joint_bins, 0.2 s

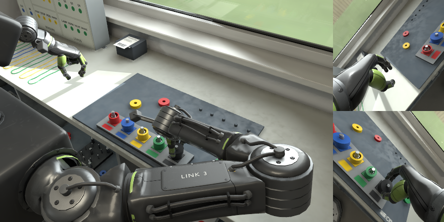R joints 104 53 -116 133 50 -61 78, 407 -145 65, -3 1 -100, 96 27 -3, 38, tips 16 21 124, 24 73 126, 6 74 125, -10 43 56, -22 42 51. L joints 77 86 -66 125 84 -65 21, 408 320 159, -1 0 -100, -94 34 1, 31, tips 15 -24 124, 24 -70 125, 6 -70 125, -10 -40 66, -21 -39 60. Torso joints 398. Base. Camera -62 -485 709, 59 48 -65, 61 -79 -2

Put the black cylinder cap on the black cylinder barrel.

117 104 141 128 129 71 205 61 128 128 128 128 128 128 128 128 128 128 128 128 128 128 128 128 128 128 128 128 128 128 81 128 128 128 128 128 128 128 128 128 128 128 128 128 128 128 128 128 128 128
